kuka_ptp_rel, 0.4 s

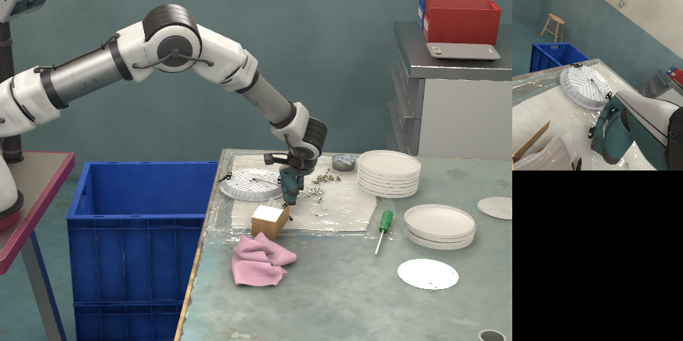R joints -8 59 15 78 35 46 -111, 879 202 9, 0 0 -100, -19 98 0, 0, tips 17 40 106, 20 50 107, 7 45 63, -10 43 56. Camera 893 -1575 869, -5 91 -40, 100 6 2

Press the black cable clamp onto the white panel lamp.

PTP_REL {A1 4.35, A2 -2.86, A3 6.01, A4 7.92, A5 1.71, A6 -11.06, A7 -12.06}
GRIP(11.2)
SET_thumb({thumb_x -1.9, thumb_y -23.1, thumb_z 5.8})
SET_index({index_x -3.7, index_y 26.9, index_z 6.7})
SET_middle({middle_x 0.0, middle_y -1.9, middle_z 9.5})
SET_ring({ring_x 0.0, ring_y -3.1, ring_z 8.9})
